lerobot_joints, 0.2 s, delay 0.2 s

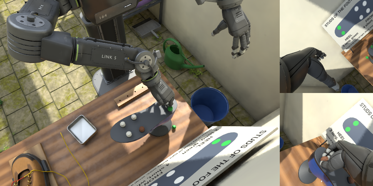R joints 118 24 -126 107 69 -45 77, 539 -37 196, -1 -1 -100, 95 32 -1, 11, tips 15 28 104, 20 52 105, 5 50 104, -8 36 47, -18 35 43. L joints 117 47 -94 106 80 -81 59, 542 171 374, 0 0 -100, -100 0 0, 81, tips 13 10 103, 18 -89 104, 3 -90 105, -11 -90 102, -24 -88 86. Torso joints 705. Base. Camera 762 -245 864, -39 20 -90, 51 86 -4
{"right_j1.pos": 117.6, "right_j2.pos": 24.0, "right_j3.pos": -125.9, "right_j4.pos": 107.0, "right_j5.pos": 68.7, "right_j6.pos": -45.4, "right_j7.pos": 76.7, "right_grip.pos": 13, "right_thumb_x.pos": 15.1, "right_thumb_y.pos": 27.6, "right_thumb_z.pos": 103.9, "right_index_x.pos": 19.7, "right_index_y.pos": 52.0, "right_index_z.pos": 104.5, "right_middle_x.pos": 4.7, "right_middle_y.pos": 49.7, "right_middle_z.pos": 103.7, "right_ring_x.pos": -8.1, "right_ring_y.pos": 35.9, "right_ring_z.pos": 46.9, "right_little_x.pos": -18.2, "right_little_y.pos": 34.7, "right_little_z.pos": 42.8, "left_j1.pos": 117.3, "left_j2.pos": 47.3, "left_j3.pos": -94.1, "left_j4.pos": 105.6, "left_j5.pos": 80.5, "left_j6.pos": -81.0, "left_j7.pos": 59.4, "left_grip.pos": 100, "left_thumb_x.pos": 12.6, "left_thumb_y.pos": 10.3, "left_thumb_z.pos": 103.3, "left_index_x.pos": 17.7, "left_index_y.pos": -89.0, "left_index_z.pos": 104.3, "left_middle_x.pos": 3.3, "left_middle_y.pos": -89.5, "left_middle_z.pos": 105.2, "left_ring_x.pos": -10.6, "left_ring_y.pos": -90.1, "left_ring_z.pos": 102.1, "left_little_x.pos": -23.6, "left_little_y.pos": -87.9, "left_little_z.pos": 85.7, "t1.pos": 705.5, "forward.pos": 0.0, "left.pos": 0.0, "turn_left.pos": 0.0}

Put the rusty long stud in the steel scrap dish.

{"right_j1.pos": 103.2, "right_j2.pos": 33.5, "right_j3.pos": -109.7, "right_j4.pos": 94.8, "right_j5.pos": 107.8, "right_j6.pos": -40.8, "right_j7.pos": -12.7, "right_grip.pos": 0, "right_thumb_x.pos": 16.3, "right_thumb_y.pos": 53.6, "right_thumb_z.pos": 92.2, "right_index_x.pos": 17.7, "right_index_y.pos": 38.7, "right_index_z.pos": 99.7, "right_middle_x.pos": 4.4, "right_middle_y.pos": 39.2, "right_middle_z.pos": 98.9, "right_ring_x.pos": -8.2, "right_ring_y.pos": 36.1, "right_ring_z.pos": 46.6, "right_little_x.pos": -17.9, "right_little_y.pos": 34.6, "right_little_z.pos": 43.1, "left_j1.pos": 117.4, "left_j2.pos": 47.3, "left_j3.pos": -94.0, "left_j4.pos": 105.6, "left_j5.pos": 80.6, "left_j6.pos": -81.2, "left_j7.pos": 59.3, "left_grip.pos": 100, "left_thumb_x.pos": 12.6, "left_thumb_y.pos": 10.3, "left_thumb_z.pos": 103.3, "left_index_x.pos": 17.7, "left_index_y.pos": -89.0, "left_index_z.pos": 104.3, "left_middle_x.pos": 3.3, "left_middle_y.pos": -89.5, "left_middle_z.pos": 105.2, "left_ring_x.pos": -10.6, "left_ring_y.pos": -90.1, "left_ring_z.pos": 102.1, "left_little_x.pos": -23.6, "left_little_y.pos": -87.9, "left_little_z.pos": 85.7, "t1.pos": 704.1, "forward.pos": -0.1, "left.pos": 0.1, "turn_left.pos": 0.0}
